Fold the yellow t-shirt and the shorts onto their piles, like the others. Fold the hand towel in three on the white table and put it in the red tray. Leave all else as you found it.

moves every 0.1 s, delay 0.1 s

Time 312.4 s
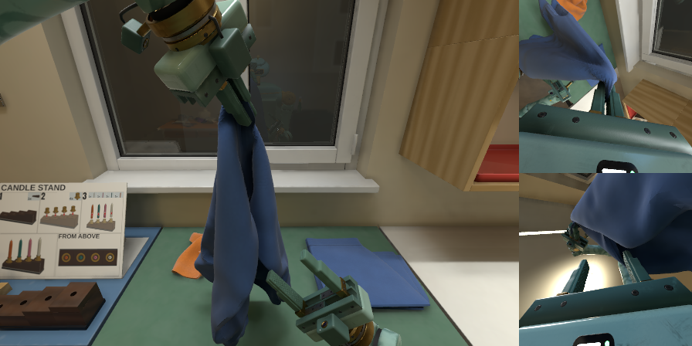C524 R509567315430432520433573514065e552624235 L496515335537577553549436559005e414507287 E500524

R488489507
R486488507e497498511
R486487506e498498511
R487487505e500498510
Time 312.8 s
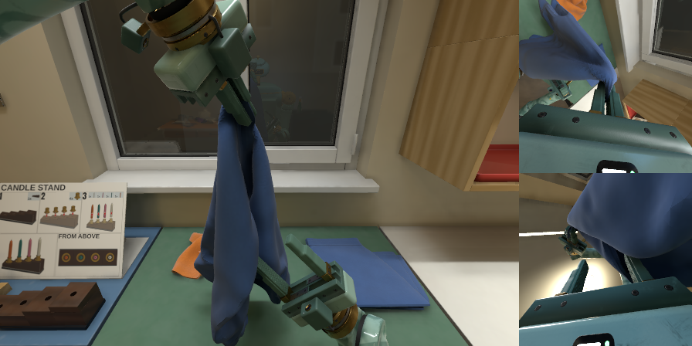C524 R504562319430432520433573514065e550624239 L496515335537577553549436559005e414507287 E500524

R487487505499500500503e498498510
R486487504e495497509
R486487504
R486486503
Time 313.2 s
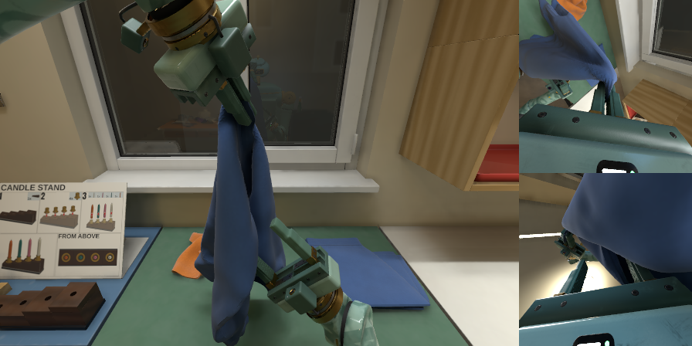C524 R498557321430432520433573513068e549623243 L496515335537577553549436559005e414507287 E500524

R487486503e498497511
R488487502e504498512
R490489502e503498510
R492492501
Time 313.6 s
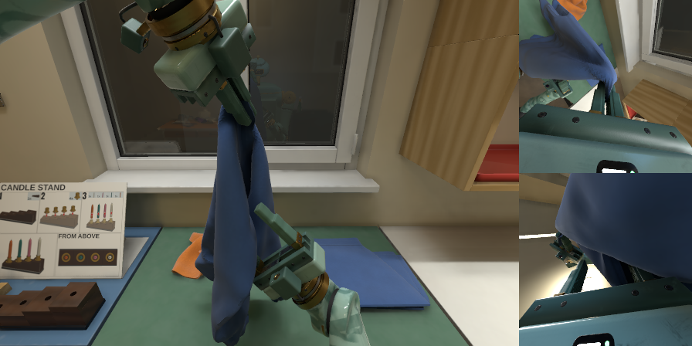C524 R492551322430432520433573513068e548621248 L496515335537577553549436559005e414507287 E500524

R494494500
hold
hold
hold
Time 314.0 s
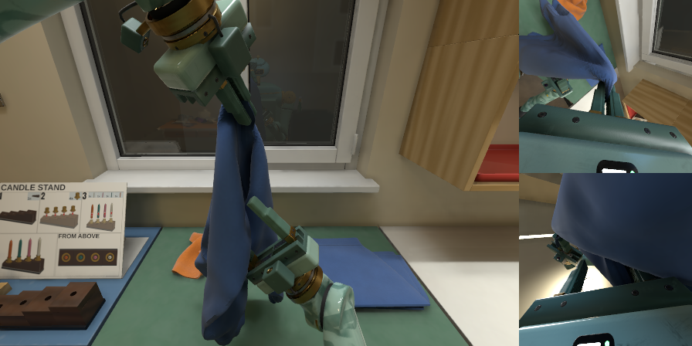C524 R490549323430432521433573513068e547620250 L496515335537577553549436559005e414507287 E500524

R500499499
hold
hold
hold
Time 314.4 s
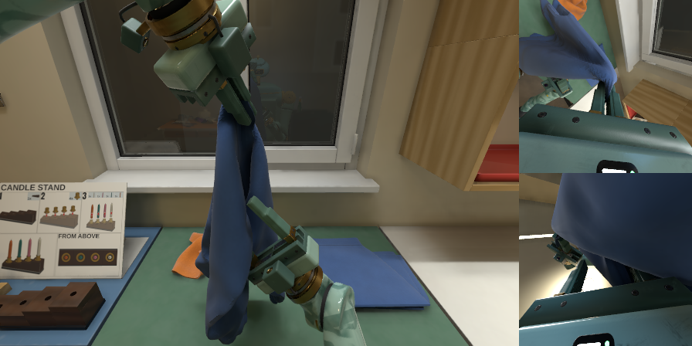C524 R490549323430432521433573513068e547620250 L496515335537577553549436559005e414507287 E500524

hold
hold
hold
hold
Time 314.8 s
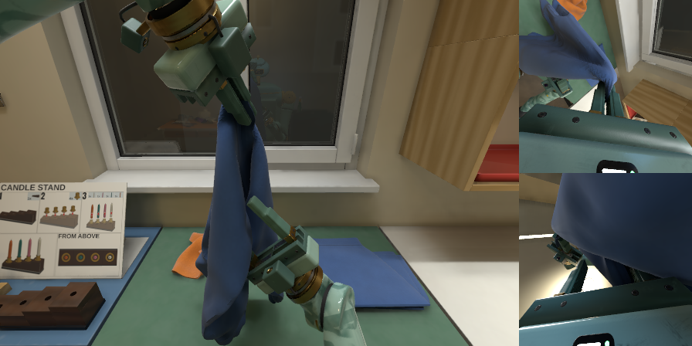C524 R490549323430432521433573513068e547620250 L496515335537577553549436559005e414507287 E500524

hold
hold
hold
hold
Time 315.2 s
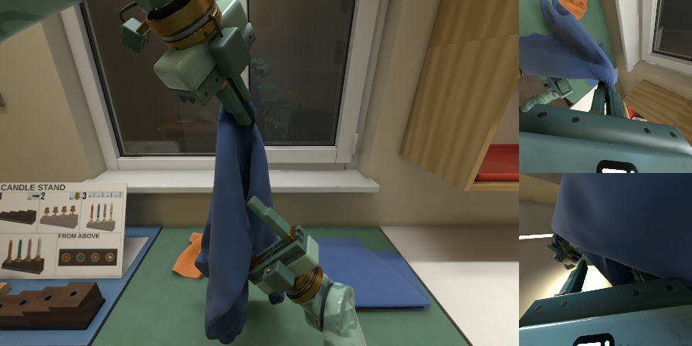C524 R490549323430432521433573513068e547620250 L496515335537577553549436559005e414507287 E500524

hold
hold
hold
hold
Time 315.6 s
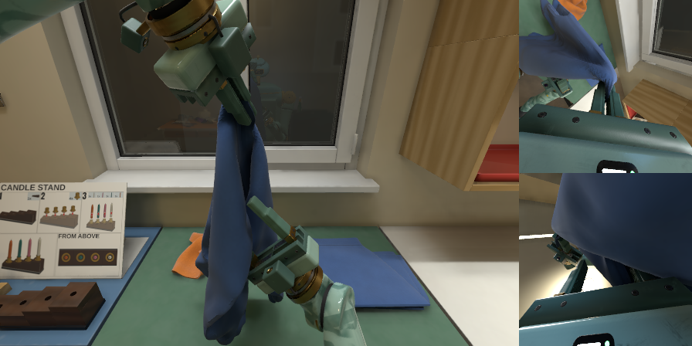C524 R490549323430432521433573513068e547620250 L496515335537577553549436559005e414507287 E500524

hold
hold
hold
hold
hold
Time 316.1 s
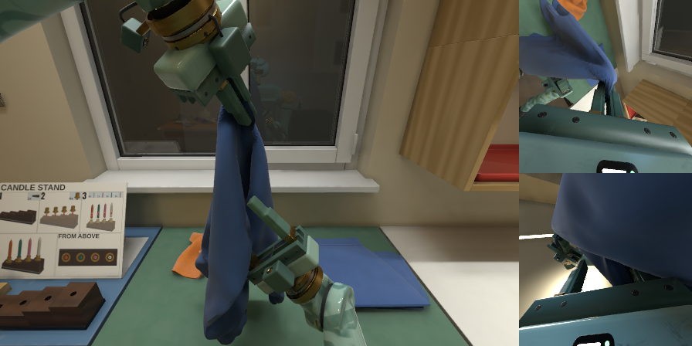C524 R490549323430432521433573513068e547620250 L496515335537577553549436559005e414507287 E500524

R500499502501500500489
R500498505501500500479
R500497506
R500497505500500500490
R500498504
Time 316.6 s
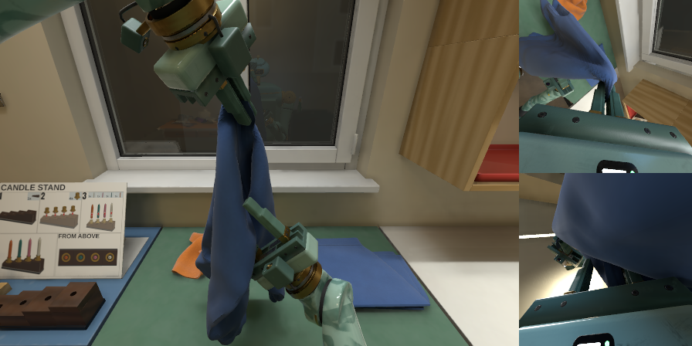C524 R490549325430432520433573514037e547619252 L496515335537577553549436559005e414507287 E500524

R500499503500500500490
R500499502
R500499502
hold
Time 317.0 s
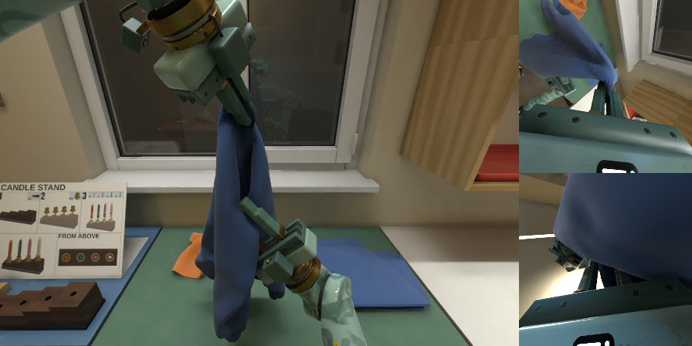C524 R490548326430432520433573514027e547619254 L496515335537577553549436559005e414507287 E500524

hold
R500499499500501500490
hold
R500499499500500500497
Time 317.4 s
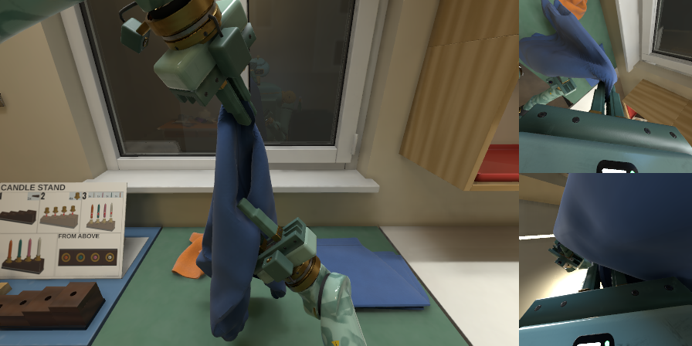C524 R490548327430432520433573514017e547619254 L496515335537577553549436559005e414507287 E500524

hold
R500500500
R500500500500500500493
R500499499501500500493
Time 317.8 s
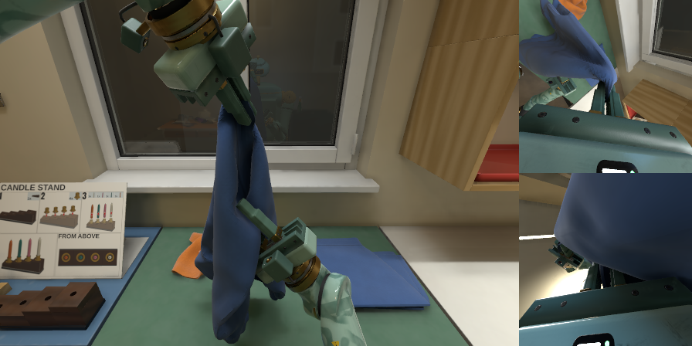C524 R490548327430432521433573514014e547619254 L496515335537577553549436559005e414507287 E500524

R500499499501500500495
R500499500500500500500
hold
hold
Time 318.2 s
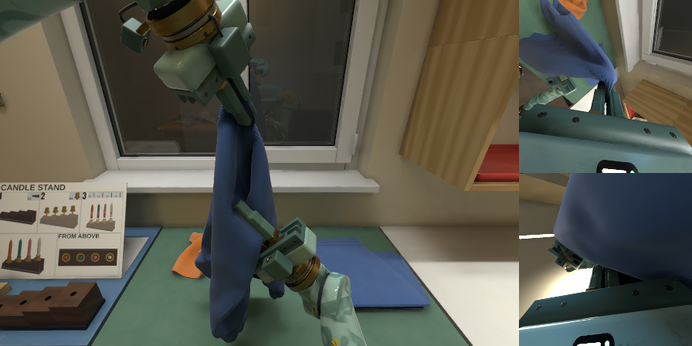C524 R490548327430432520433573514003e547619254 L496515335537577553549436559005e414507287 E500524

hold
hold
hold
hold
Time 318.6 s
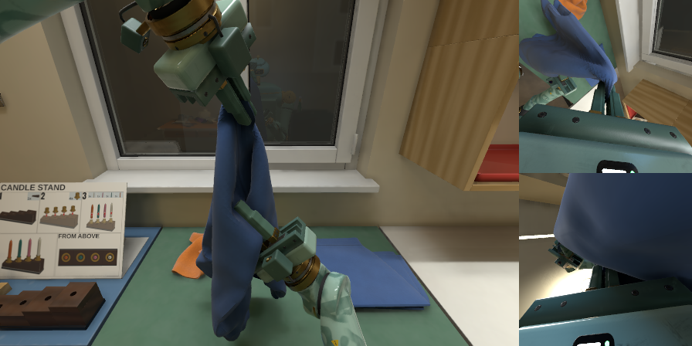C524 R490548327430432520433573514003e547619254 L496515335537577553549436559005e414507287 E500524

hold
hold
hold
hold
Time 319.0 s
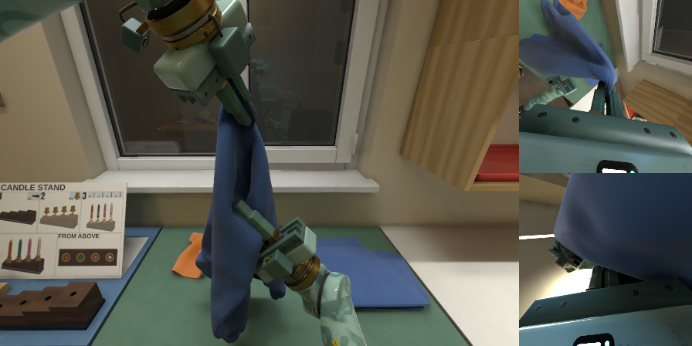C524 R490548327430432520433573514003e547619254 L496515335537577553549436559005e414507287 E500524

hold
R502499498501501498500 L499499499
R504498496503502496500 L498500500
R505496495505504494500 L498500500
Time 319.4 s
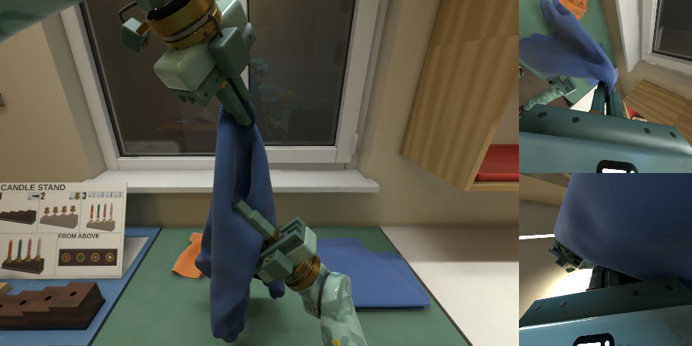C524 R491548327429433520435574516003e549619254 L496515335537577553549436559005e414507287 E500524

R506494494507505492500 L497500501
R508493493508506490500 L496500501
R509493493509507489500 L496501501
R509493493510507488500 L496501501
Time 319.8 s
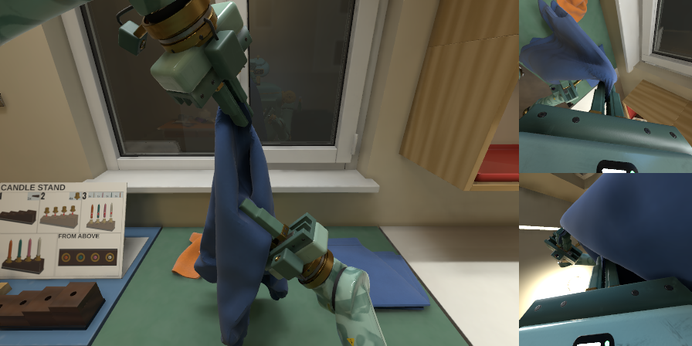C524 R493546325423439520444579526003e554619256 L495516335537577553549436559005e413507287 E500524

R509492493510507487500 L496501501
R509492494509507487500 L496502501
R509492494509507488500 L496502501
R508491494509507488500 L495501501
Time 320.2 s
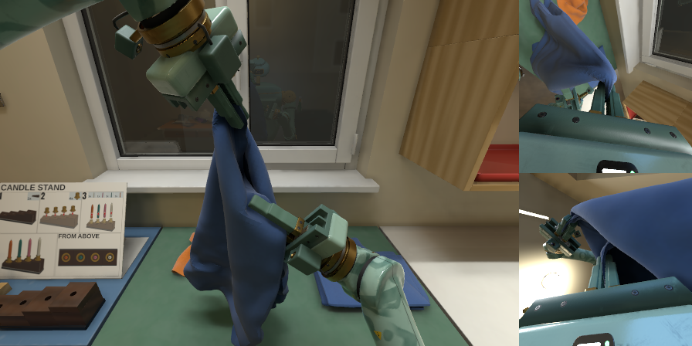C524 R497543322415452521463583542003e565617260 L493517336537577553549436559005e412509287 E500524

R508491495510507488500 L495501500
R508492496510507488500 L495502500
R508491496509507488500 L495502500
R508491497509507487500e518487512 L495501500
